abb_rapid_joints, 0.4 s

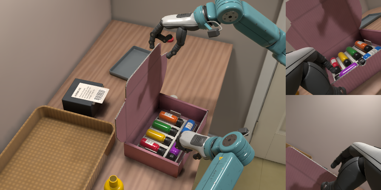R joints 124 8 -55 55 59 -74 37, 758 -23 329, 24 31 -92, 94 16 30, 24, tips 15 20 125, 15 74 125, 6 43 74. L joints 103 35 -78 125 39 -91 93, 588 73 79, 21 -19 -96, -98 -9 -20, 25, tips 15 -19 124, 16 -74 125, 6 -44 74. Torso joints 83. Base. Camera 332 709 960, 40 -60 -69, -83 -56 1
T_ROB_R: MoveAbsJ [124.3,8.1,-54.9,55.1,58.9,-74.0,36.6], vmax, fine, tool0;
T_ROB_R: g_MoveTo 24.3;
T_ROB_R: Set_thumb [14.9,19.5,124.5];
T_ROB_R: Set_index [15.5,74.1,125.1];
T_ROB_R: Set_middle [6.3,43.5,74.4];
T_ROB_L: MoveAbsJ [103.0,34.7,-77.5,125.2,39.2,-90.8,92.7], vmax, fine, tool0;
T_ROB_L: g_MoveTo 24.7;
T_ROB_L: Set_thumb [15.4,-19.2,124.5];
T_ROB_L: Set_index [15.5,-74.0,125.1];
T_ROB_L: Set_middle [5.9,-43.7,73.9];
Set_torso [83.1];
Set_base [0.0,0.0,0.0];

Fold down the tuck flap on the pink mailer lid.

T_ROB_R: MoveAbsJ [123.2,5.0,-54.0,48.3,57.1,-67.1,36.0], vmax, fine, tool0;
T_ROB_R: g_MoveTo 24.4;
T_ROB_R: Set_thumb [15.2,19.4,124.5];
T_ROB_R: Set_index [15.0,74.2,125.1];
T_ROB_R: Set_middle [6.3,43.5,74.7];
T_ROB_L: MoveAbsJ [100.0,35.2,-78.8,127.0,34.5,-90.5,96.0], vmax, fine, tool0;
T_ROB_L: g_MoveTo 24.6;
T_ROB_L: Set_thumb [15.6,-19.2,124.4];
T_ROB_L: Set_index [15.0,-74.1,125.1];
T_ROB_L: Set_middle [5.5,-44.2,74.1];
Set_base [0.0,0.1,0.0];
